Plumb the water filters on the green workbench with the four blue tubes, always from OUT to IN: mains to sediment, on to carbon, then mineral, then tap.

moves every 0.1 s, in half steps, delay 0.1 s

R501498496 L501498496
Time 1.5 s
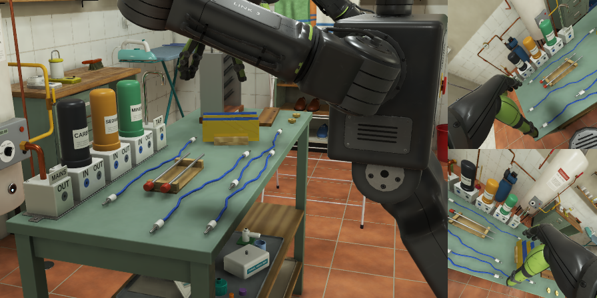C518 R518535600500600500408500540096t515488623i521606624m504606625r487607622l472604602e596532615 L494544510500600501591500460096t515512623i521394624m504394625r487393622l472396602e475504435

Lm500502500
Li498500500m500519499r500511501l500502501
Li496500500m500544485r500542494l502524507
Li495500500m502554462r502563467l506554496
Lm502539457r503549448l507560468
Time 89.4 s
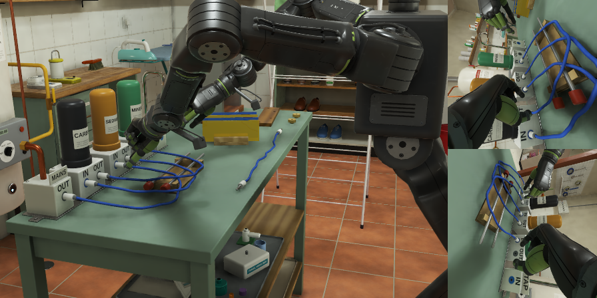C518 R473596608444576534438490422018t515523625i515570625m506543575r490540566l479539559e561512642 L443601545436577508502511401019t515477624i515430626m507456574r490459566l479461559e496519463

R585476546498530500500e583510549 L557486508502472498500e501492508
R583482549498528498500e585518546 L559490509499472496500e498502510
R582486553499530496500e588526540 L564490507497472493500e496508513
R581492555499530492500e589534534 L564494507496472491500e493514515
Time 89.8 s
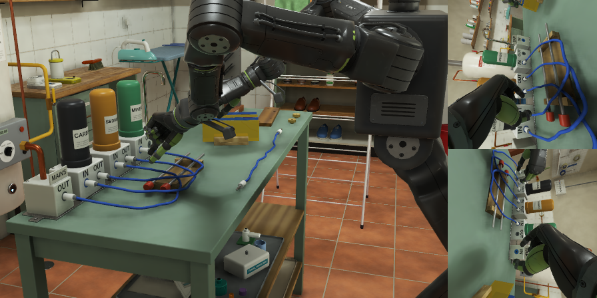C518 R492592619454577545422489438018t515523625i515570625m506543575r490540566l479539559e580514653 L455598546438578495523513404019t515477624i515430626m507456574r490459566l479461559e497516464

R579494557500530488500e588540528 L564496507494470491500e491518527
R577496559501532486500e584542521 L563496509492470488500
R574498560501532486500e583544515 L564498507492470488500
R572502562502532488500e578552508 L566500508492470490500
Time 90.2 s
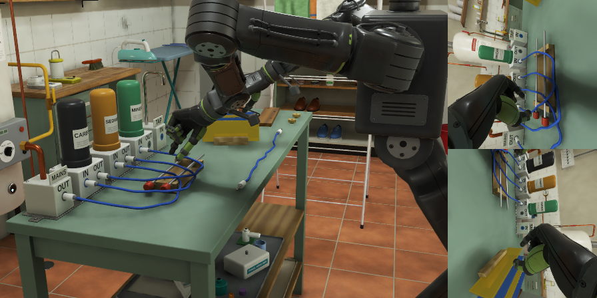C518 R510591632472580553409496458018t515523625i515570625m506543575r490540566l479539559e600522659 L470598547447582478545505411019t515477624i515430626m507456574r490459566l479461559e495518470

R572506564504534491500e573550503 L566502508493470493500
R569512565503534494500e569540498 L568506508496470497500
R567518567502534498500 L568512506498468502500e497538562
R563526568504534501500 L568518506498468502500e499560563
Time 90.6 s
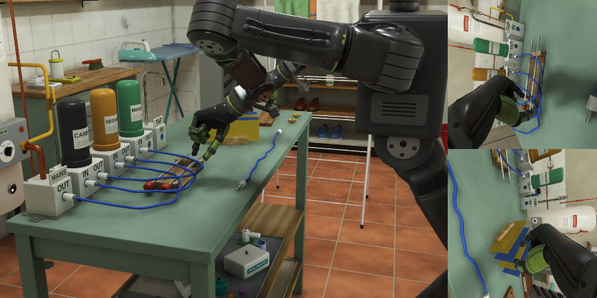C518 R527594647491581559402502482018t515523625i515570625m506543575r490540566l479539559e618533660 L485599549457583464564500423019t515477624i515430626m507456574r490459566l479461559e495518484

R557532567504534501500 L566522506500468502500
R551540568504536501500 L562526507500468502500
R545546565504536503500 L560530507500468502500
R536550561504534503500 L556532506498468502500
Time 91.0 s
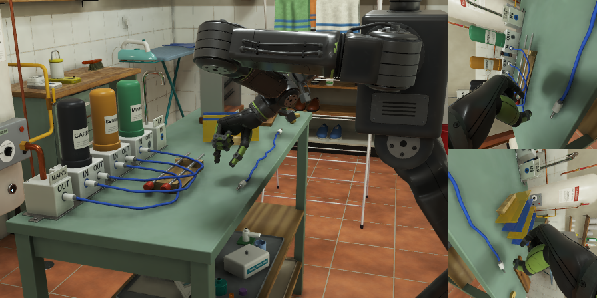C518 R540602662506579561400501509018t515523625i515570625m506543575r490540566l479539559e628537658 L500605550467583454581500441019t515477624i515430626m507456574r490459566l479461559e496530499

R525548555502532500500 L548532505498468502500e519558550
R507538538502526500500 L530524501500476502500e515554529
R497524518502516500500 L516516499500486500500e510544512
R495508503e484502501 L507508497500494500500
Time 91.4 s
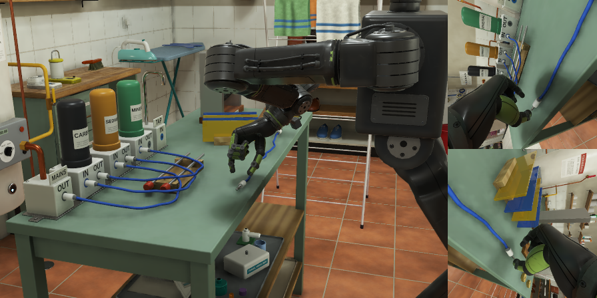C518 R544612673518578559405500530018t515523625i515570625m506543575r490540566l479539559e624537659 L509611551476582448591500459019t515477624i515430626m507456574r490459566l479461559e500542509

R500500500502502500500e498504498
Re500502498
hold
hold
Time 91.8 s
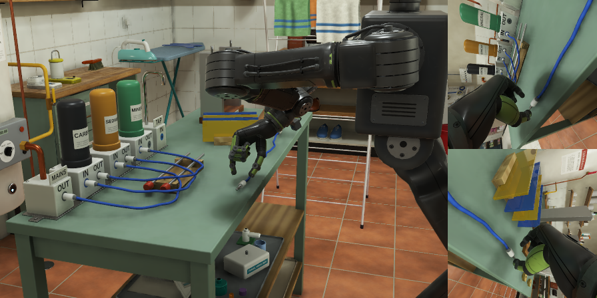C518 R544613674519578560405499532018t515523625i515570625m506543575r490540566l479539559e622537659 L509612551477582447592500461019t515477624i515430626m507456574r490459566l479461559e501545509

R499498496
hold
hold
hold
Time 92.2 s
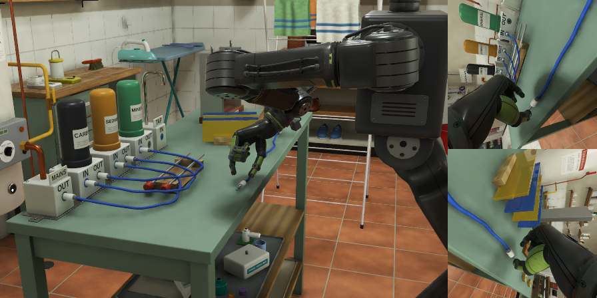C518 R544613673519578560405499532018t515523625i515570625m506543575r490540566l479539559e621537659 L509612551477582447592500460019t515477624i515430626m507456574r490459566l479461559e501545509

hold
hold
R501498496 L499498496
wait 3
R502516500498500500500t500506500i500496500 L502518500502496500500t500495500i500505500e506530501
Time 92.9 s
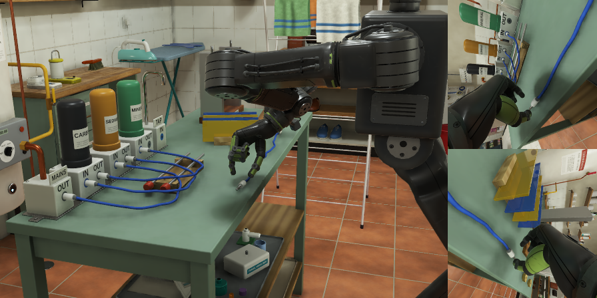C518 R544613673519578560405499532018t515523625i515570625m506543575r490540566l479539559e621537659 L509612551477582447592500460019t515477624i515430626m507456574r490459566l479461559e501545509

R504534501 L502538502502494500500e510552500
R504532501500500498500t500505500i500496500 L502536502i500506500e509546497
R502522498t500505500i500496500 L502524500t500496500i500506500e507532497
Rt500504500i500496500e496508497 Lt500496500i500506500
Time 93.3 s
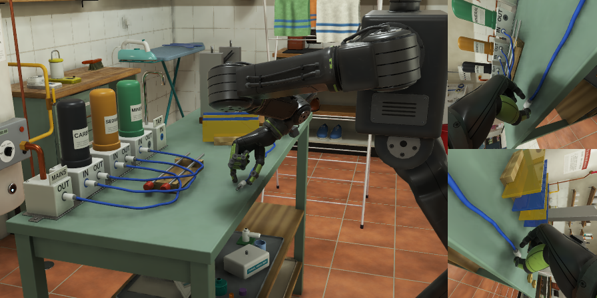C518 R544619674520578559405500532011t515529625i516567625m506543575r490540566l479539559e618537660 L509618552479582447593501463012t515472624i515435626m507456574r490459566l479461559e502553508

Rt500505500i500495500 L503502496t500496500i500506500
Rt500505500i500495500 Lt500496500i501507499
R500498498t500505500i500495500 Lt500496500i501509499
Ri500499500 Lt500496500i501509499
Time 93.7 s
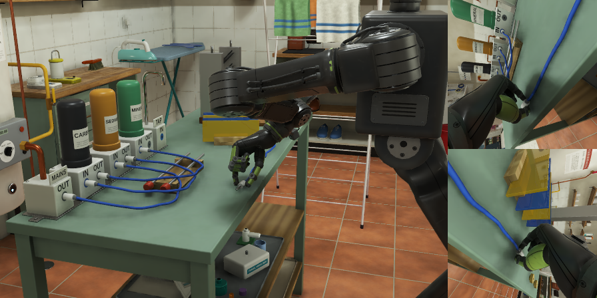C518 R544620674520578559405500532004t515534625i516562626m506543575r490540566l479539559e618538660 L509619552478582448593501463005t515468624i515438626m507456574r490459566l479461559e502555508

Rt501508497i501493497m500500499r500500499 Lt501500500i501506499
Rt502515494i502486494m500500497r500500497l500500498 Lt501493498i502511496m500500499r500500499
Rt503520492i504480492 Lt502485495i503518493m500500497r500500497l500500498
Rt502513495i502487496m500500497r500500497l501500497 Lt502479492i504522490
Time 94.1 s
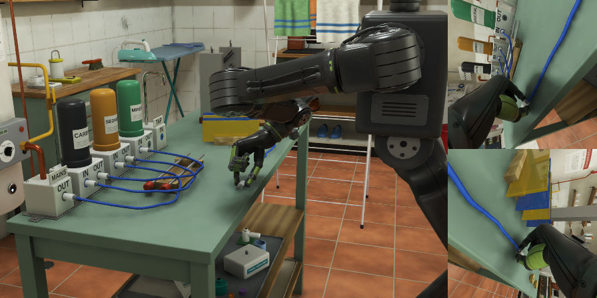C518 R544620674520578559405500532001t515536624i516560625m506543574r490540565l479539559e618538660 L509619552478582448593502463003t515467625i515441627m507456574r490459566l479461559e502554508

Rt501508498i501492498m500500497r500500497 Li504521491m500500497r500500497l501500497
Rt501510497i500490497m500500497r500500497l501501498 Li504522491m500500497r500500497
Rt501508498i501492498m500500497r500500497l500500498 Lm500500497l501499498
Rm500500497r500500497l500500498 Lt502481493m500500497r499500497l500500498
